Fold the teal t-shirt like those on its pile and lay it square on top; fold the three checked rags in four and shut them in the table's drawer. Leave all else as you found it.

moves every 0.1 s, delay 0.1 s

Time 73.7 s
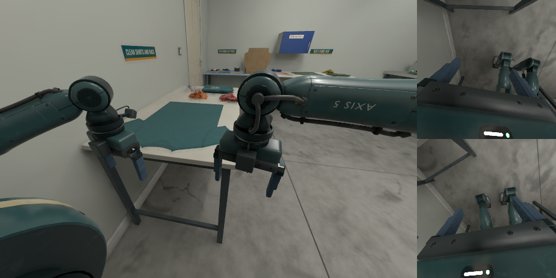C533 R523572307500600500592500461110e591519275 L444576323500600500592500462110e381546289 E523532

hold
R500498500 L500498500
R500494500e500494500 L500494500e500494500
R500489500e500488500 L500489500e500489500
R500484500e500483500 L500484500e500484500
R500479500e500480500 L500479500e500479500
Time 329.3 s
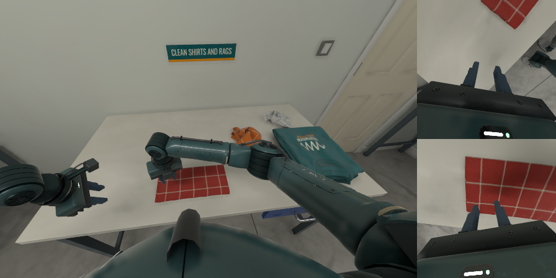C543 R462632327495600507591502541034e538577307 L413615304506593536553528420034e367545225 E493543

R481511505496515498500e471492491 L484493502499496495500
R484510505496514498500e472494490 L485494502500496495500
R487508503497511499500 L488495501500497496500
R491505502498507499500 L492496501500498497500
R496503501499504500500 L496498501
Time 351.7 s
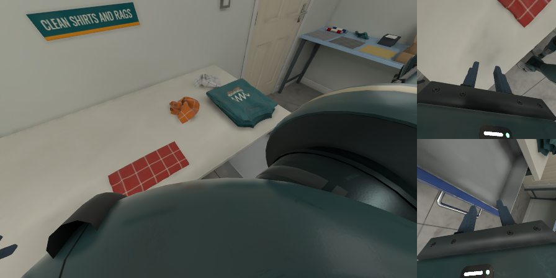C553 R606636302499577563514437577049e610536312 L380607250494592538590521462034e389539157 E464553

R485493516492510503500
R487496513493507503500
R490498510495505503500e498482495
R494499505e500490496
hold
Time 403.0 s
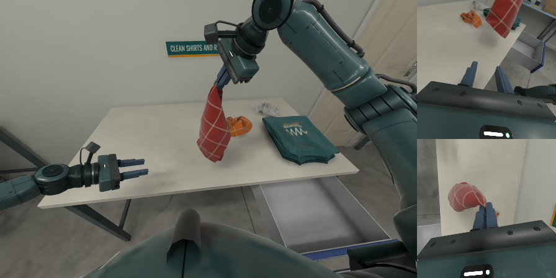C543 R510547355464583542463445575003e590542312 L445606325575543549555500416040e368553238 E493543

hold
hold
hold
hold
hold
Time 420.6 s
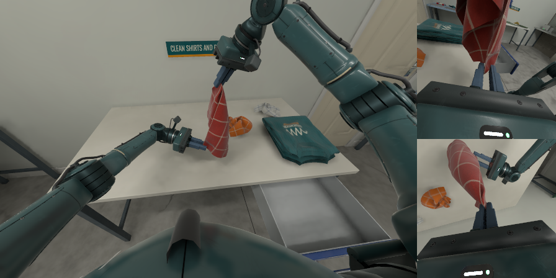C543 R510549363458586528413471459003e587540313 L500611354596521481480500402013e430579295 E493543

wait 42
L500500500500500500493
L500500500500500500493
hold
hold
hold
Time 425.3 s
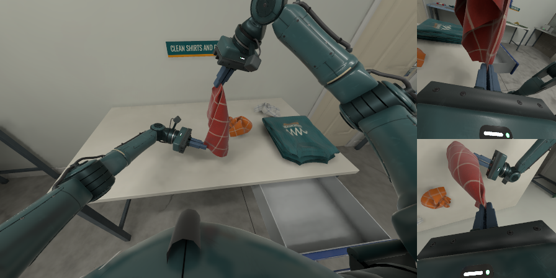C543 R510549363458586528413471459003e587540313 L500611354596521481480500402004e430579295 E493543

hold
hold
hold
hold
hold
hold
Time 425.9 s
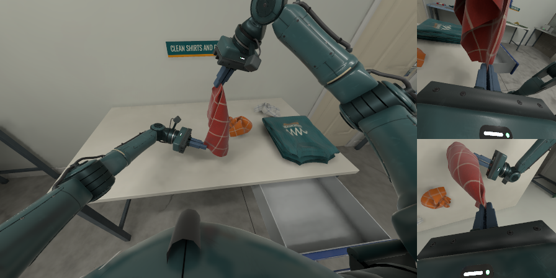C543 R510549363458586528413471459003e587540313 L500611354596521481480500402004e430579295 E493543

hold
hold
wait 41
R501500499499503500500 L498500499500500501500
R503500497498506500500 L495499498501499503500
R504500496497509501500 L492499497501498505500e478496496
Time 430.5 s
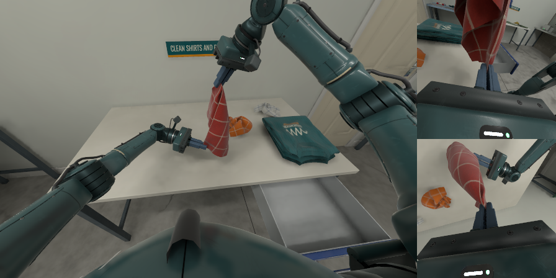C543 R510549363458587528413471460003e587540313 L500611354596521481480500402004e429579294 E493543

R505501495496512501500 L491498495501498506500
R506502494496514501500 L489498495501498507500
R506502493495514501500 L488498494501498507500
R507502492495514501500 L488497493501498507500
R507502492495515501500e506495497 L488497492501498507500
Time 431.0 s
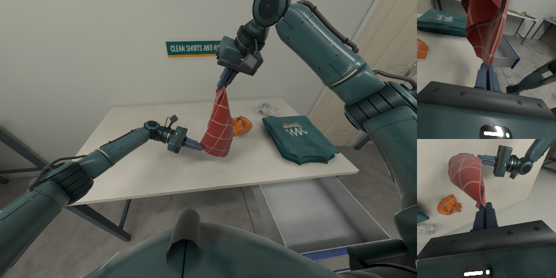C543 R513550360463588530408468480003e589540312 L495610352594531484484500401004e417577291 E493543

R506502492495515501500 L488498492501498508500
R506502491495515501500 L488498492501498508500
R506503491495515501500 L488497492501498507500
R507503491495515501500 L487497491501498508500
R506504491495515502500 L487497491502497509500
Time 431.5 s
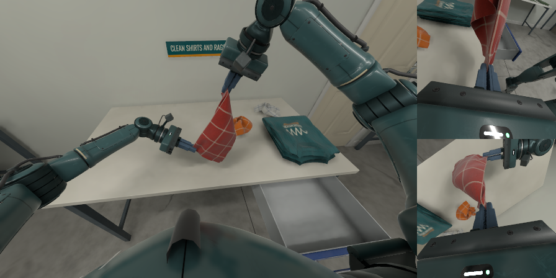C543 R517551355470590532407465512003e592539310 L488609348589545489488500401004e405573287 E493543

R506505491495515501500 L487497491502497509500
R506507490495515501500 L486497491501497510500
R506508490495515501500 L486497490501497510500e483482493
R507511490495515501500 L486497490502497511500
R506512490495514501500 L486497489502497511500
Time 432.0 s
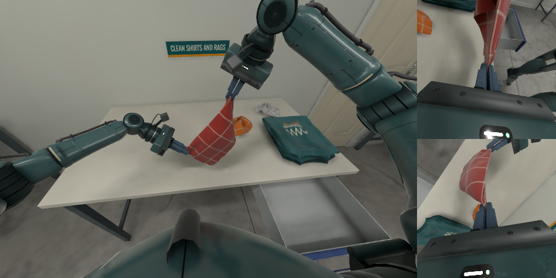C543 R520554351476592532414465537003e594539309 L482607343581559495493501400004e396566283 E493543

R506514489495514501500 L486497489502497511500
R506515489495515501500 L486497488501497510500
R506516488495515501500 L486497488501497510500
R505517487495515501500 L486497487502497511500
R505518487495515501500 L486497486502497511500
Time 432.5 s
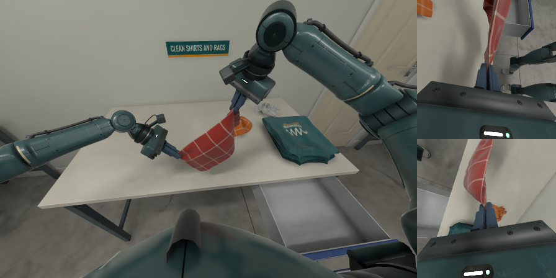C543 R523562344483594529431467564003e597543308 L473605337567575502499504400004e388558279 E493543

R505519486495515501500 L487497485502497512500
R504522485495515501500 L487498485502496513500
R504525484495515501500 L487497484502496514500e494483495
R503530482495515501500 L486498482502496514500e493482494
R503533481495515502500 L487498480502496514500
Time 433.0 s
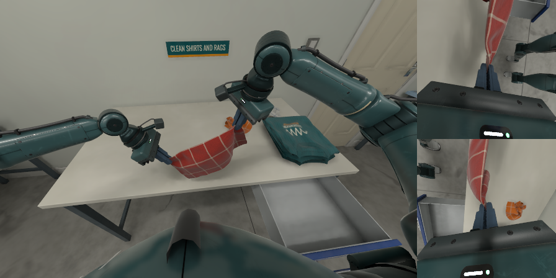C543 R525573336488596525452473583003e599548306 L466604329548587510505508400004e383550275 E493543

R503536480495515502500 L487498479502496514500
R503537480495514501500 L488497479502496514500
R502537479495514501500 L488498479502496514500
R502535481496513501500 L489498480502496513500
R501530485497510501500 L491498484501497510500
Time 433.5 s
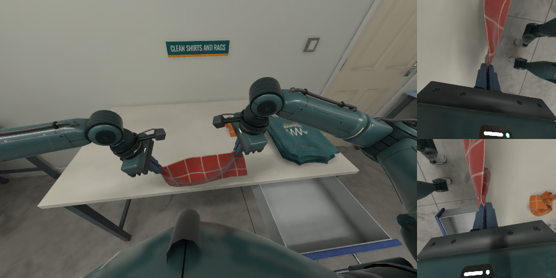C543 R527590327491598520475479594003e603557303 L460603319526595516509514401004e381543273 E493543

R501522488497507501500 L494499488501498507500
R500512494498504500500 L497500494
hold
R500500500500500500500
L500500500
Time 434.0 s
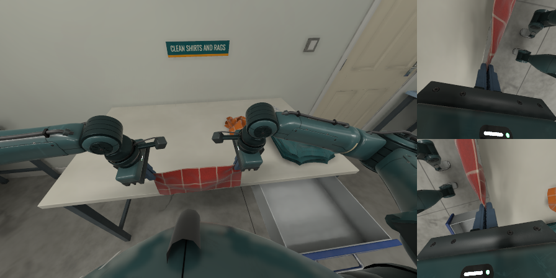C543 R527602321493598516489483598003e603562301 L457602313512597519511518402004e381541273 E493543

hold
hold
hold
hold
hold
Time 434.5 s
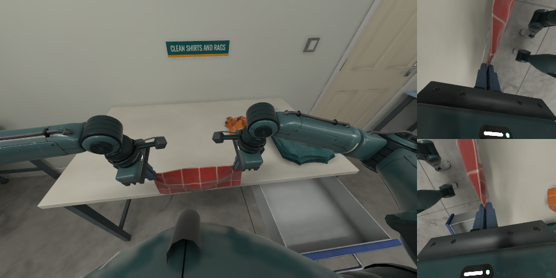C543 R527602321493598516489483598003e604562300 L457602313512597519511518402004e382541273 E493543

hold
hold
hold
hold
hold
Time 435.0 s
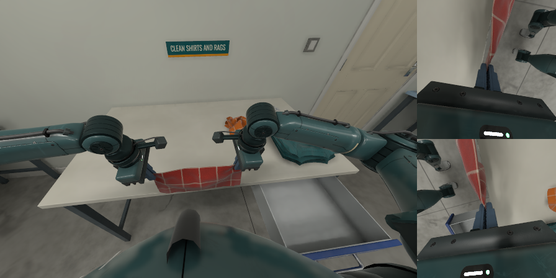C543 R527602321493598516489483598003e604562300 L457602313512597519511517402004e381541273 E493543

hold
hold
hold
R501507499 L500507499
R501515498 L500514498499500500500
R501521498499500500500 L500521497
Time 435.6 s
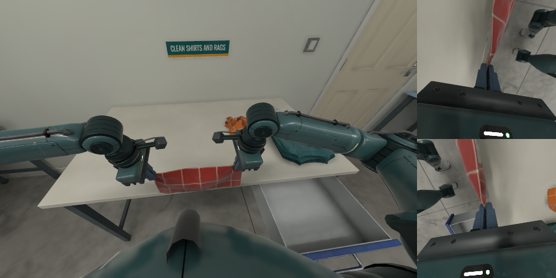C543 R527603321493598516489483598003e604562300 L457603313512597519511518402004e381542273 E493543

R501524498498500500500 L500524497499500500500
R501525498 L499525498498500500500
R501523500498500500500 L499522500498500500500e503507503
R500518505498500500500 L499518504498500500500
R498515510497500500500 L499514511497500499500
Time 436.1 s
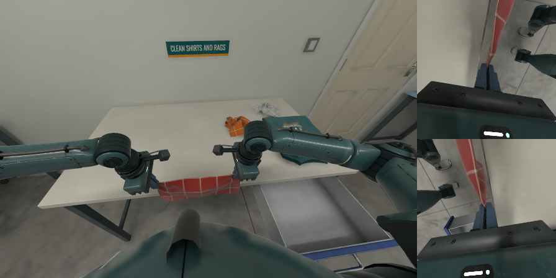C543 R528614320493599514488485598003e605568298 L457614311512598516511515402004e382547274 E493543

R497511520497500499500 L497512520496500499500
R496510527496500499500e489499509 L497510527496500500500
R496510528496500500500 L497511527496500500500
R497512525496500500500 L498512525496500499500
R497514523496500500500 L497513523496500499500
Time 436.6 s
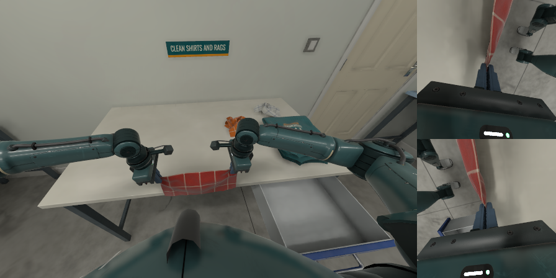C543 R527622330494600507488492599003e600569300 L455622322513599509511507401004e386549279 E493543

R497514522496500499500 L497514523496500500500
R497515521496501499500 L498516522496500500500
R497516521495500500500 L498516521495500499500
R497517520494500500500 L498517520494500499500
R498517520493500499500 L497517520493500499500
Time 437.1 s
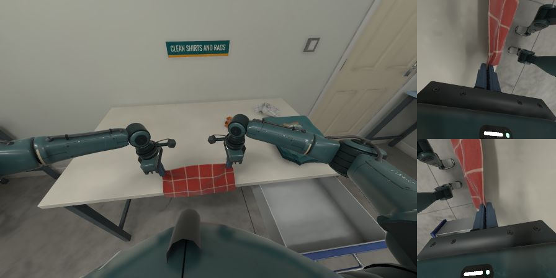C543 R525630342495600498488501599003e592571304 L454630334514599500511499401004e393554285 E493543

R498518519492500499500 L498518519492500499500
R498519517492500499500 L498519517492500499500e524510515
R498519514492500499500 L499519515492500499500
R498518512493500499500 L498518513493500500500
R498515510495500499500 L499515509495499500500
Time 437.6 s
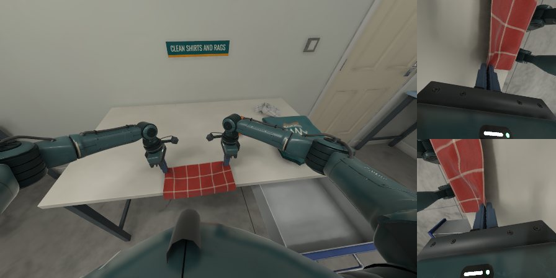C543 R524639351496599485488515598003e579574309 L453639342516598487511485402004e405560292 E493543

R499511507497500499500 L499512506496499500500
R500506503498500500500
L500502501
hold
hold
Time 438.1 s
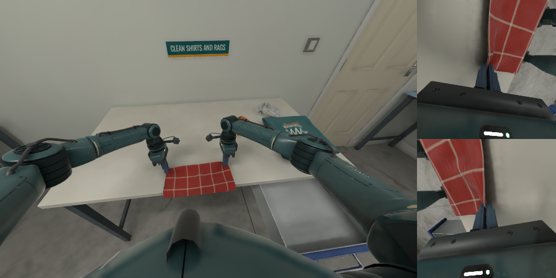C543 R524645354497597477489523597003e571575310 L453645346516596479512477403004e412564295 E493543

hold
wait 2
R499500503501500500500 L499500502501500500500
R499500506503500500500 L499500505502500500500
R499500509504500500500 L499501509504500500500
R500500511505500500500 L499501511505500500500
